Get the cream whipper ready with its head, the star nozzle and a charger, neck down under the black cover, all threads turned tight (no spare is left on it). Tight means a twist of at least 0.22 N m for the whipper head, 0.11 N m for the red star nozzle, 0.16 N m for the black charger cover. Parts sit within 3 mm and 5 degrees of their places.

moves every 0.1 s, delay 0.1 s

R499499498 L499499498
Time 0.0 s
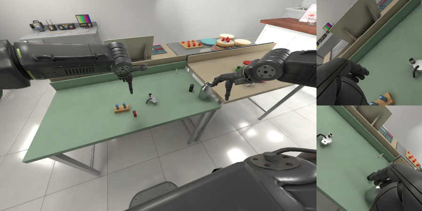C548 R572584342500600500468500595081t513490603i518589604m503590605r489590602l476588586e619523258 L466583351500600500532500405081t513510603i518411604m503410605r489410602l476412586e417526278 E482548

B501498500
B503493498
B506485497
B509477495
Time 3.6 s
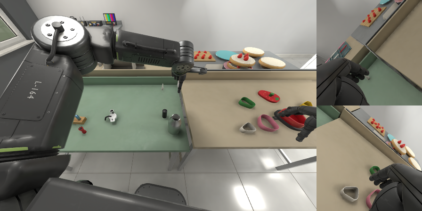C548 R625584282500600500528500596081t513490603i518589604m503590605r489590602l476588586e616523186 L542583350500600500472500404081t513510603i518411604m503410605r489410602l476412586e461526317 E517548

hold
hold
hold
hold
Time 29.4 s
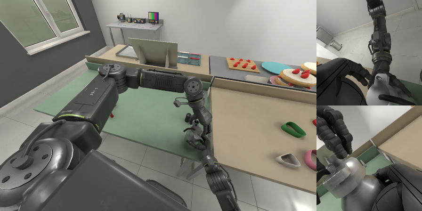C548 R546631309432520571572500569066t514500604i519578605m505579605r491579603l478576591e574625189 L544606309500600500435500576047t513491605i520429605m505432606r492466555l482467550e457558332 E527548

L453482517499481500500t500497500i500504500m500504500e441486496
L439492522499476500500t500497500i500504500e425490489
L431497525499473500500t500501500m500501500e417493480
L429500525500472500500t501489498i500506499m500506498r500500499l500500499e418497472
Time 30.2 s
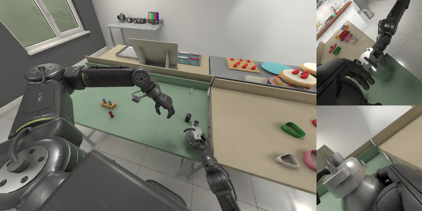C548 R546632309432520571572500569066t514500604i519578605m505579605r491579602l478576591e575625189 L501603325501600500403501525030t513481604i520438605m505439605r492466555l482467550e408555314 E527548

L428519526500470501500
L429522525499470501500
L431522524500471501500
L431522525500471501500
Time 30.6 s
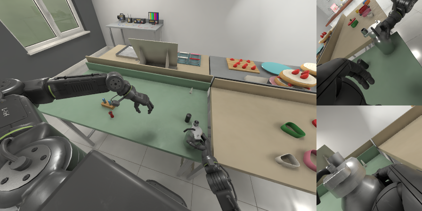C548 R546632309432520571572500569066t514500604i519578605m505579605r491579602l478576591e575625189 L477610333501600499401501489036t513485604i520436605m505437605r492466556l482467550e391556295 E527548

L430522525500471501500
L431522525500471501500e482499459
Re502502501 L432522525500471501500e486500464
L431522525500470501500e490500471
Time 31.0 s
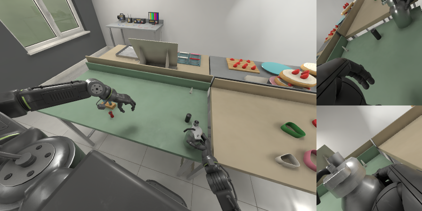C548 R546631309432520571572500569066t514500604i519578605m505579605r491579602l478576591e575625189 L453617342501600499410501456036t513485604i520436605m505437605r492466556l482467550e384555280 E527548

Rr499493500l501499500 L431522526500470501500e492498476
L433522524501471501500e494498482
L439520522501474501500e496499488
L451516518501479501500e498499495
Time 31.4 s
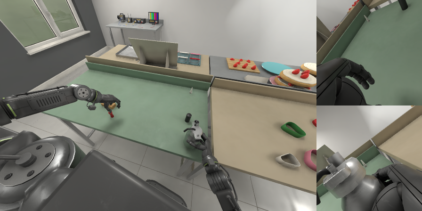C548 R546631309432520571572500569066t514500604i519578605m504579605r490579602l478576591e575625189 L429625350501600500431501428036t513485604i520436605m505437605r492466556l482467550e382554273 E527548

L465511513500485501500e499500499
L481506508e500500501
L492502503500496501500e500501500
L499500501
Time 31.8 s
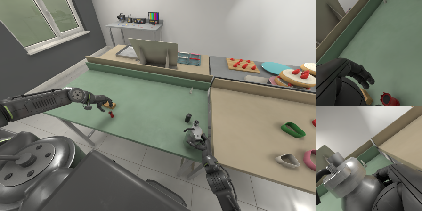C548 R546632309432520571572500569066t514500604i519578605m504579605r490579602l478576591e575625189 L420628353501600500441500419036t513485604i520436605m505437605r492466556l482467550e382555272 E527548

hold
hold
hold
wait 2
L502499500
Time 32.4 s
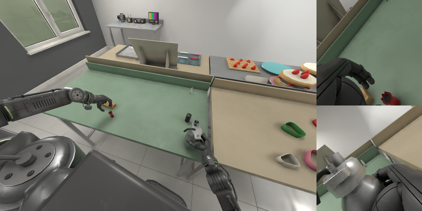C548 R546632309432520571572500569066t514500604i519578605m504579605r490579602l478576591e575625189 L420628353500600500441500419036t513485604i520436605m505437605r492466556l482467550e382555272 E527548

hold
hold
Rt499551487r501493500l499499500
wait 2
L502504500
L503510500
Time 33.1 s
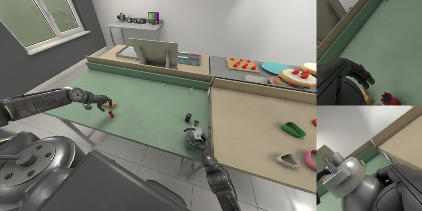C548 R546632309432520571572500569066t514500604i519578605m504579605r491579602l478576591e575625189 L420628354500600500441500419036t513485604i520436605m505437605r492466556l482467550e382555273 E527548

L504519500
L503526500i500501500
L502527500t500494500i500506500m500506500
L501521500t500492500i500508500m500508500
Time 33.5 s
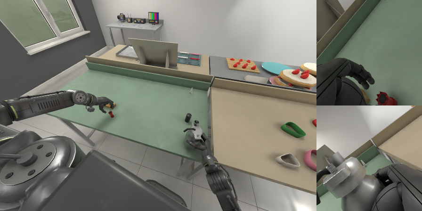C548 R546632309432520571572500569066t514500604i519578605m504579605r491579602l478576591e575625189 L421635354500600500441500419035t513485604i520437605m505437605r492466556l482467550e383555277 E527548

L500512500t501487498i500506499m500506499r500500499l500500499
Lt500499500i500502500m500501500
Lt500498500i500504500m500504500
Lt500492498i499506499m500505499
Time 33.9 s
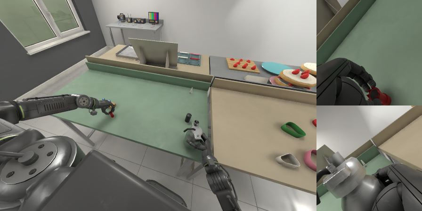C548 R546632309432520571572500569066t514500604i519578605m504579605r491579602l478576591e575625189 L421639354500600500441500419021t513476604i520443605m505443605r492466555l482467550e383556278 E527548

Lt503473489i498514495m499514494r500500498l501499498
Lt506460477i497520491m499519490
L501498500t505463479r500500497
L501496499i498520492l500500498
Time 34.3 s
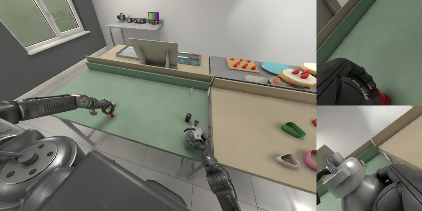C548 R546632309432520571572500569066t514500604i519578605m504579605r491579602l478576591e575625189 L421639354500600500441500419015t513473603i519446605m507446604r492466553l482466548e383556278 E527548

L503487499t504466481i498519492m496518491r500500498
L505476499t504470485i498515494m496516492r500500498l500500498
L515465497500498500500t504477490i498510496m497513494r500500498l500500498
L530460495500495500500t503482494i500509498m501509497r500500498e496496490
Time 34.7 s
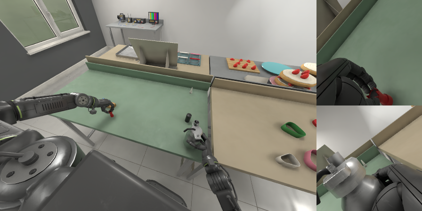C548 R546632309432520571572500569066t514500604i519578605m504579605r491579602l478576591e576625189 L422634354500600500441500419014t512473603i519447605m504446604r492466551l482466546e383554275 E527548

L544459493500492500500t502485495i499507498m500507497r500500498l500499498e499498495
L555461492500490500500t501488496i499506498m500506498r500499498e500501505
L561462490500489500500t501490497i499505498m500505498e504503514
L566461490500488500500t501491498i499504499l500499499
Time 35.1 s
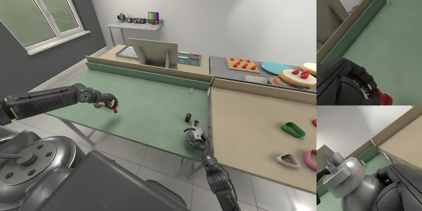C548 R546632309432520571572500569066t514500604i519578605m504579605r491579602l478576591e575625189 L437620351500600500449500414015t513474604i520447605m504446605r492466548l482466544e383554276 E527548

L569461489500488499500t501487496i499506498m500507497r500499499
L570460489500488499500t501483494i498508498m500508497
L570461489500488499500t501482493
L569460489500488500500t501481493i498510497m500510497r499499499
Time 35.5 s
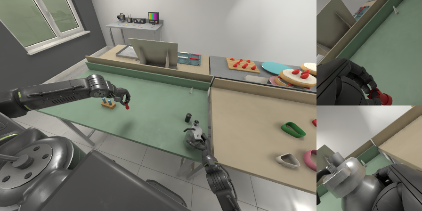C548 R546632309432520571572500569066t514500604i519578605m504579605r491579602l478576591e575625189 L460607348500600500462500408015t513474604i520447605m504446604r492465547l482465543e388555290 E527548

Rt500551487r499493500 L563465489500489500500t501481493m500510496
Re500499500 L555471488500490500500e542489552
L547477488500492499500t501482494e540474541
L546481484500492499500t501485495i499508498m501508497e545452536
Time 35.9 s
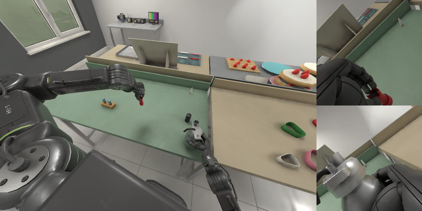C548 R546632309432520571572500569066t514500604i519578605m504579605r490579602l478576591e575625189 L482595344500600500474500403015t513474604i520447605m504446605r491464547l482465543e402552309 E527548

L551485475500491500500t501486496e559434534
L557489465500489501500t500487496i499507498m500507498e577423530
L560494457500488501500t500488496i499505498m500506498e592422521
L562497453500488500500t500490497i499504499m500505498e604425506
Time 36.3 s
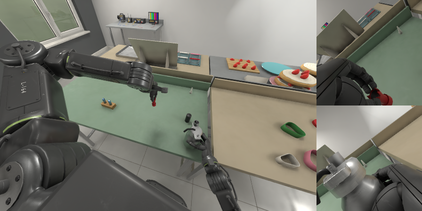C548 R546632309432520571572499569066t514500604i519578605m504579605r490579602l478576591e575625189 L500591336500600500485500401015t513475604i520447605m505446605r491464547l482465543e426528320 E527548

L562499451500488500500t500491497i499503499m500504498e610430489
L562499451500488499500m500505498e610438472
L560500452500488499500t501489497i499505499m500506498e603449458
L558500453499489499500t501486496i499507498m500508497e592465453
